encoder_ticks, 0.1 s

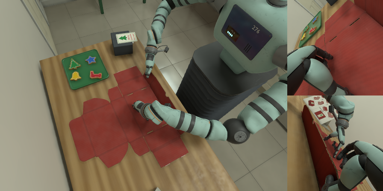R joints 13 56 -36 121 61 -31 4, 400 -145 49, 27 33 -91, 58 70 42, 25, tips 13 13 90, 13 66 91, 5 36 62. L joints 51 21 -44 71 84 -71 -12, 519 7 10, 0 1 -100, -31 95 1, 61, tips 13 10 103, 13 -91 103, 5 -36 62. Torso joints 294. Base. Camera 680 285 759, -25 -41 -87, -89 44 5
2199,2686,1642,3420,2738,1698,2089,25,13,13,90,13,66,91,5,36,62,2630,2282,1543,2859,3004,1238,1913,61,13,10,103,13,-91,103,5,-36,62,294,0,0,2048

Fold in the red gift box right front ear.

2246,2681,1630,3391,2766,1690,2089,26,14,13,90,13,66,91,5,36,62,2616,2277,1546,2843,3000,1259,1886,46,17,-1,105,15,-88,104,5,-36,62,294,0,0,2048
